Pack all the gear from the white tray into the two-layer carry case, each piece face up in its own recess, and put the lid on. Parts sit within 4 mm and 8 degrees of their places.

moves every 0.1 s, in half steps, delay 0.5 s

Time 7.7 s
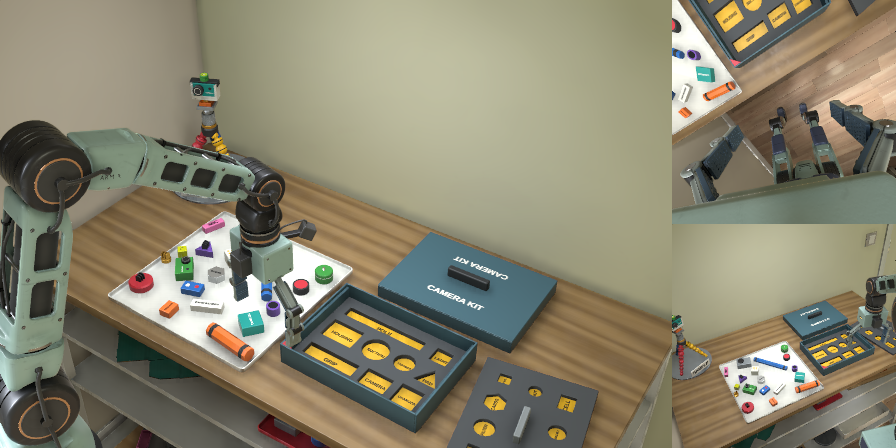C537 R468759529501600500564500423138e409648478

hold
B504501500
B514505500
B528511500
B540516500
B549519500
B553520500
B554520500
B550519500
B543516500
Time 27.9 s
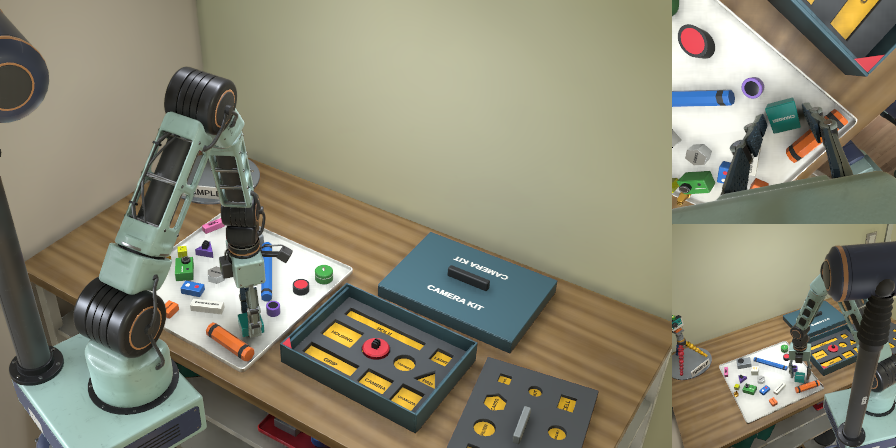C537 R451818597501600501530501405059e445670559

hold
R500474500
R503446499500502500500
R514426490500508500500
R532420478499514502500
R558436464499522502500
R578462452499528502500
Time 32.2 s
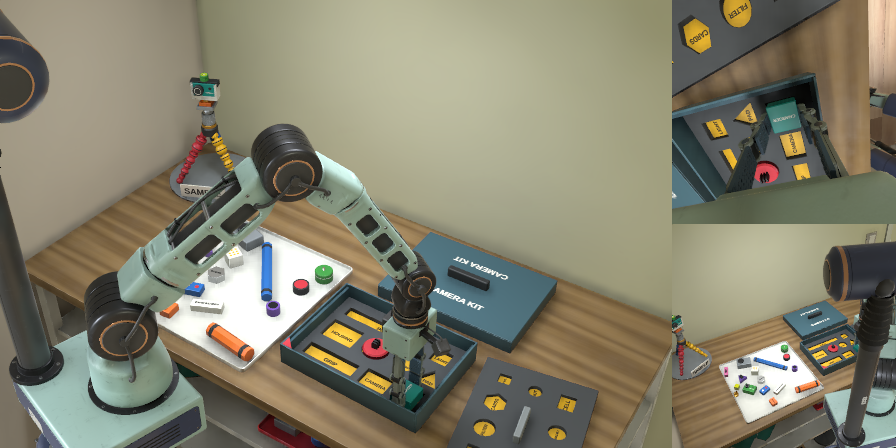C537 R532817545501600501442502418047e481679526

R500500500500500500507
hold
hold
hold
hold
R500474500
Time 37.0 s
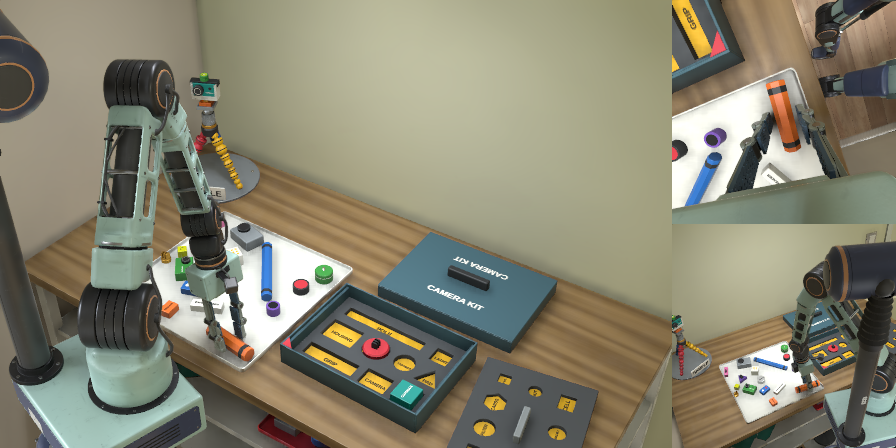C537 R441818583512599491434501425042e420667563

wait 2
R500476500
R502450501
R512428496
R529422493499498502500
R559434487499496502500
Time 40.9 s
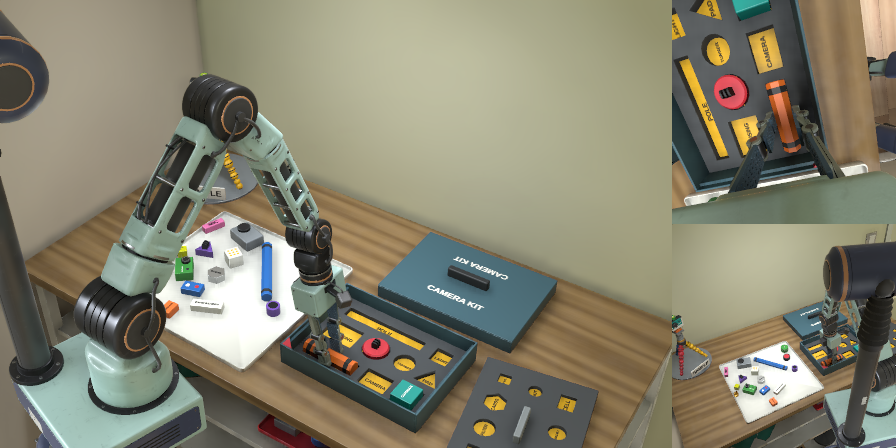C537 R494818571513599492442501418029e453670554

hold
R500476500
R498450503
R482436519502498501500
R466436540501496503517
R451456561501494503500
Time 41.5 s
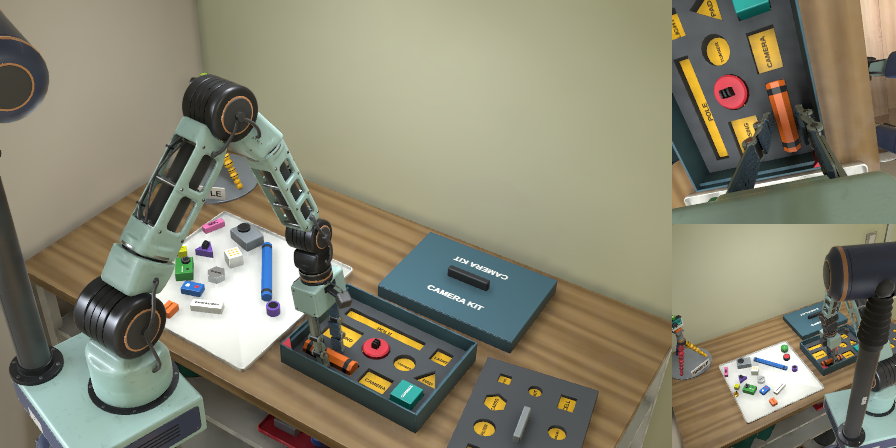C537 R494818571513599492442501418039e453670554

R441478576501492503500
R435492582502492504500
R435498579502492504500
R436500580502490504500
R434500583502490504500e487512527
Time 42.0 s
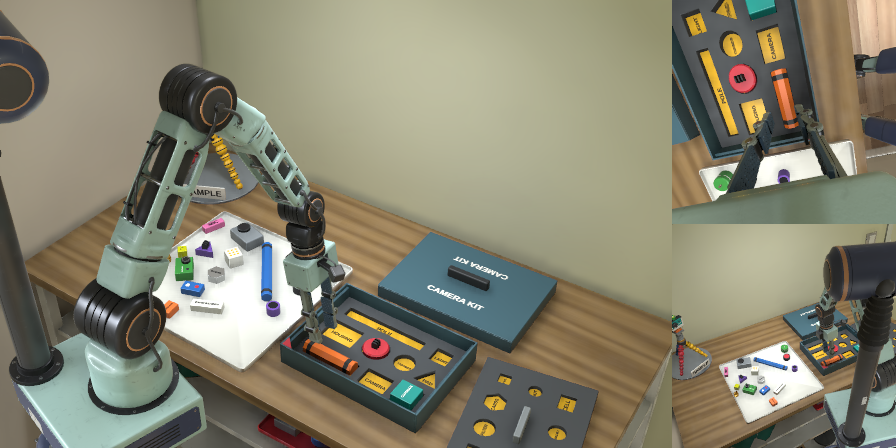C537 R487803579512599494445502417045e444662548

R435500579502490504500e487514527
R436500580504490505500
R435500582504490505500
R436500580502492504500
R436502580502492504500
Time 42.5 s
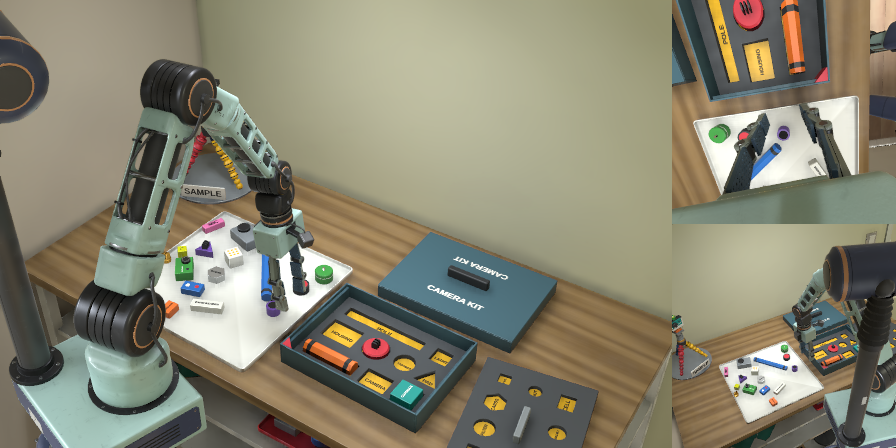C537 R469802602510599496452501412056e437664556

R435502582502490504500
R435500582502490504500
R434500581504490505500
R435502579504490505500
R436502580502490504500
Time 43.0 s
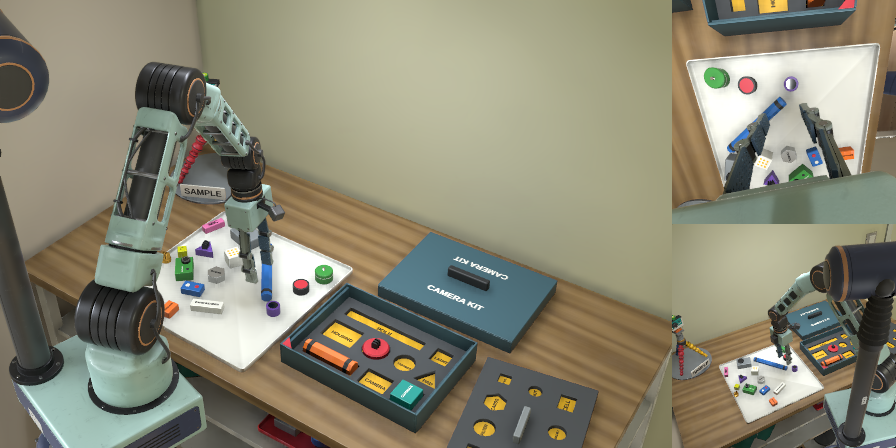C537 R451802624506600498460501408056e432670565

R435502582502490504500
R436506577502492504500
R445516567502494504500
R457526553502496501500
R476532532e497538519
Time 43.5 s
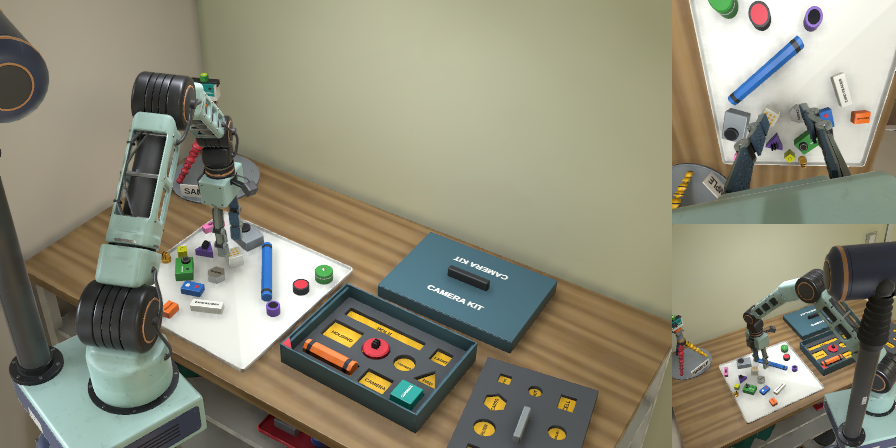C537 R433802646502600500469501405056e426681576

R492532512e505522511
R502518501e503508502
R500506500502500501500
R500500500
hold
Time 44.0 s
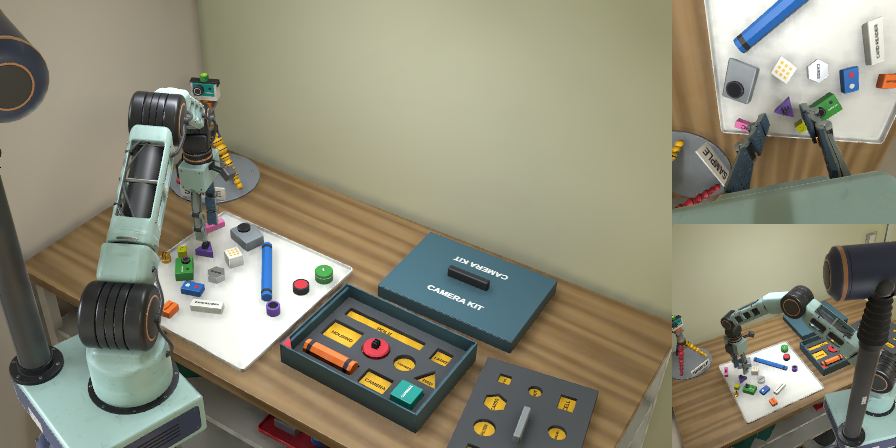C537 R419807662500600500473500404056e421695586

hold
hold
R500516500
R500532500
R498536499
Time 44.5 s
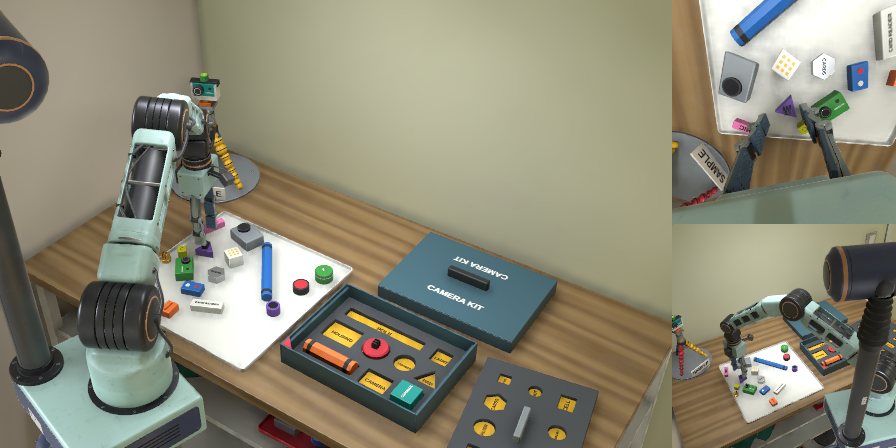C537 R420809663500600501473501404056e421696586

R500530500
R500524500
R500516500
hold
hold
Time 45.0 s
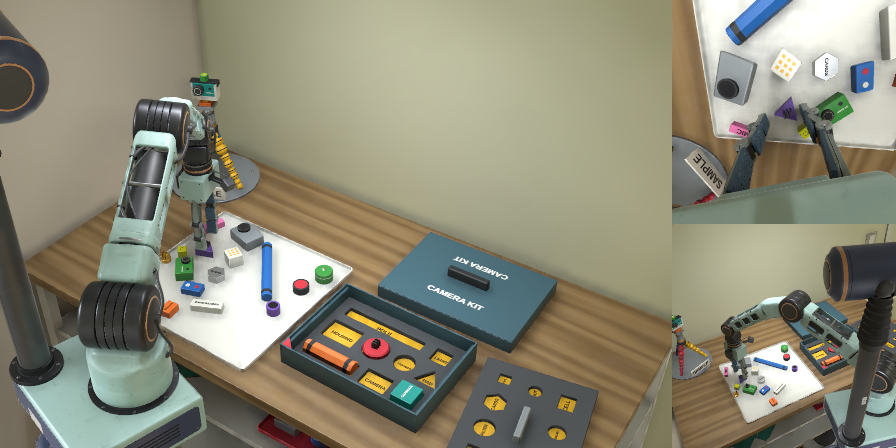C537 R419815663500600501473501404056e421699588

R500500500500498500473
hold
hold
hold
hold
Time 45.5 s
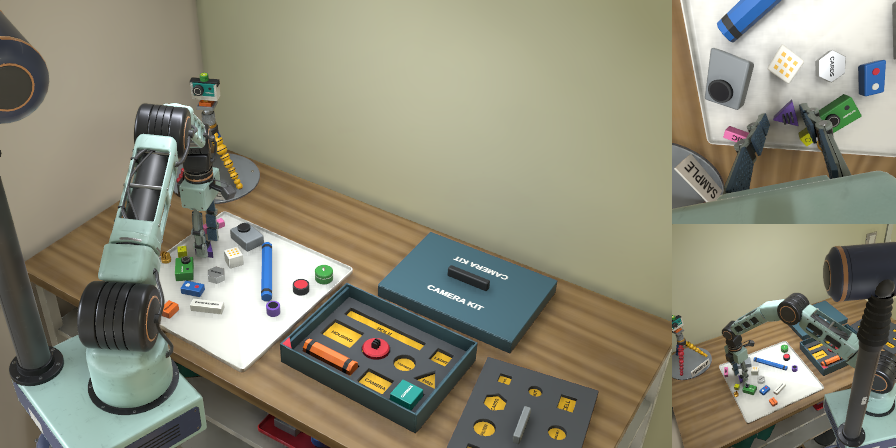C537 R419818662500600501473501404056e421701588

hold
hold
hold
R500472500
R501444498
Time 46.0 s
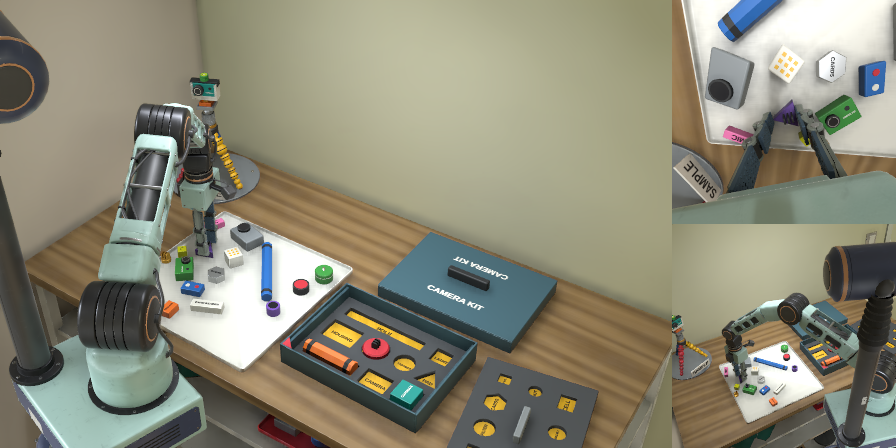C537 R419818662500600501474501403039e421701588

R517424485500502500500
R538422468500504500500
R563440449499506502500
R575466435499508502500
R584486429497508501500
R584494429498508499500
R584498429498508499500
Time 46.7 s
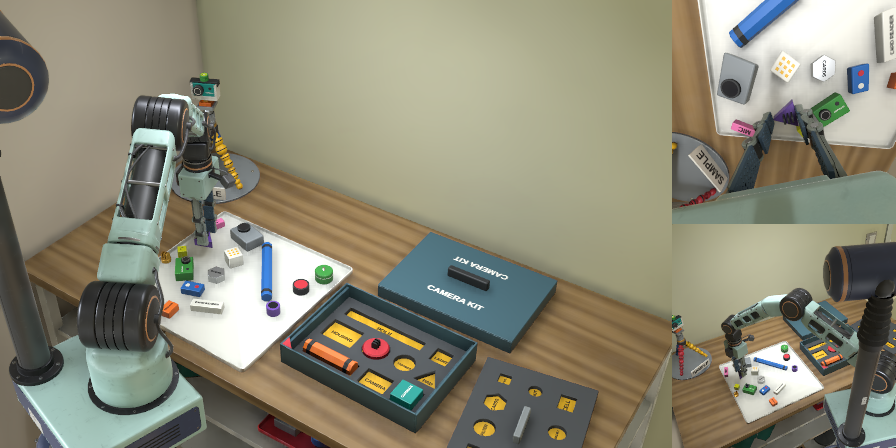C537 R422806660500600502473502404039e423689582

R585498427500506500500
R585500427499506502500
R584500429497508501500e545480463
R584500429498508499500
R584500429498506499500
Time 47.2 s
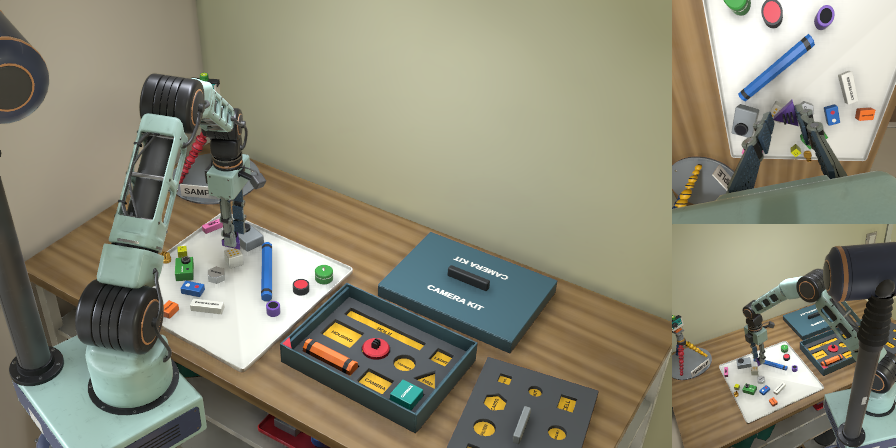C537 R444799642500600502467501406039e433676571

R584500429500506500500
R584500429500508500500
R585498427498508499500
R581498429498508499500
R582500428500508500500
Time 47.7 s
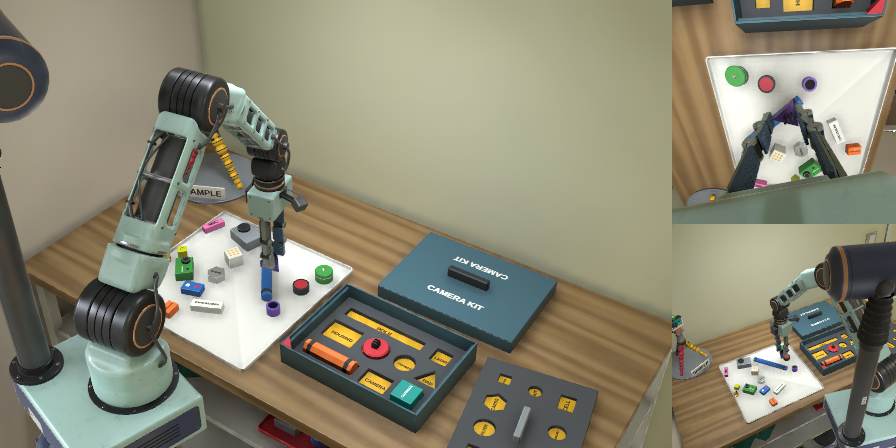C537 R467799622500600501460501408039e445670560

R585500427500508500500
R587500428498506499500
R583500431498506499500
R584502429500508500500
R584500429500508500500e543510461
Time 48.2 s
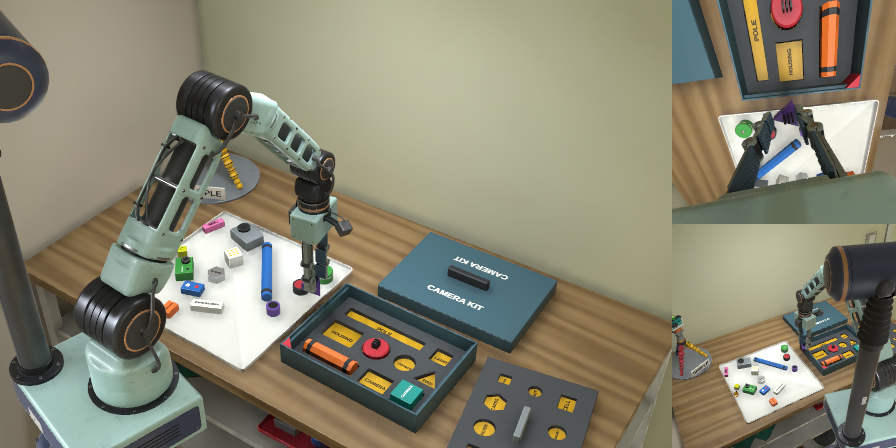C537 R490799603500600501454501411039e454668550

R584500429498506499500
R584500429499506497500
R582504428501508498500
R581506429500508500500
R574518437
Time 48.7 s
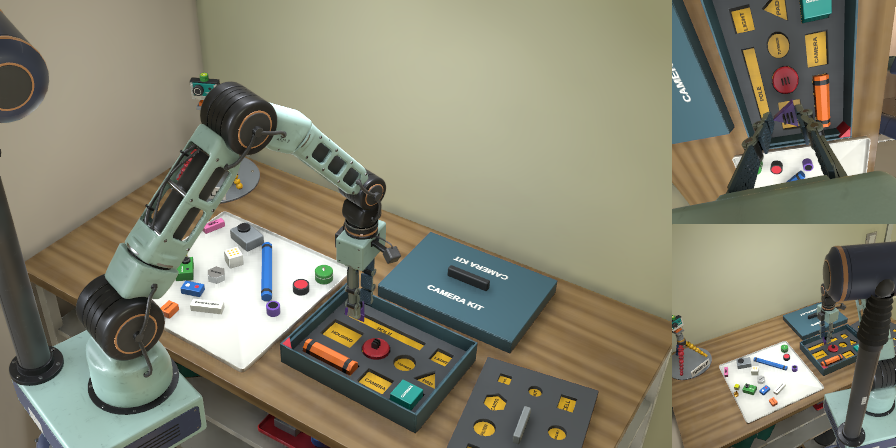C537 R514799583500600501448501415039e465670541

R560530451499502497500
R535536470499502497500
R512534489
R501522498
hold
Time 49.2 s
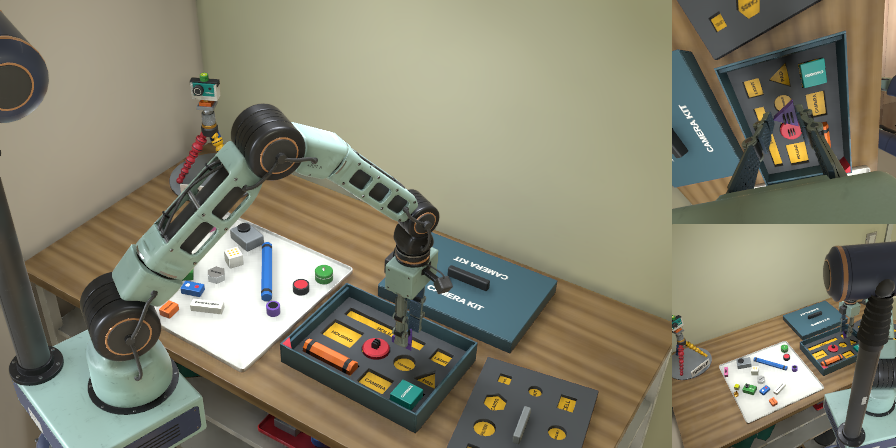C537 R537800563500600501443501418039e477677532

hold
hold
hold
R503516502
R505530503
